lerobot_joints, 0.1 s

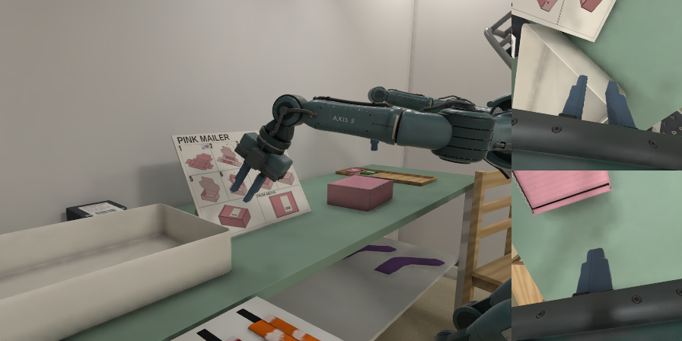R joints 98 23 -84 64 93 -102 -50, 571 -147 181, 0 0 -100, 100 4 0, 0. L joints 101 87 -92 69 88 -65 -91, 467 683 154, 51 16 -84, -81 -25 -54, 26. Torso joints 308. Base. Camera -90 1211 331, 69 -70 -17, -71 -70 0
{"right_j1.pos": 98.2, "right_j2.pos": 22.7, "right_j3.pos": -83.7, "right_j4.pos": 64.2, "right_j5.pos": 92.9, "right_j6.pos": -101.6, "right_j7.pos": -50.0, "right_grip.pos": 0, "left_j1.pos": 100.8, "left_j2.pos": 87.1, "left_j3.pos": -92.5, "left_j4.pos": 69.0, "left_j5.pos": 88.0, "left_j6.pos": -65.4, "left_j7.pos": -91.1, "left_grip.pos": 24, "t1.pos": 307.8, "forward.pos": 0.0, "left.pos": 0.0, "turn_left.pos": 0.0}

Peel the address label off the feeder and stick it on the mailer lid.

{"right_j1.pos": 98.2, "right_j2.pos": 22.6, "right_j3.pos": -83.7, "right_j4.pos": 64.1, "right_j5.pos": 92.9, "right_j6.pos": -101.6, "right_j7.pos": -50.1, "right_grip.pos": 2, "left_j1.pos": 100.8, "left_j2.pos": 87.1, "left_j3.pos": -92.5, "left_j4.pos": 69.0, "left_j5.pos": 88.0, "left_j6.pos": -65.4, "left_j7.pos": -91.1, "left_grip.pos": 24, "t1.pos": 307.8, "forward.pos": 2.4, "left.pos": 28.0, "turn_left.pos": -1.4}
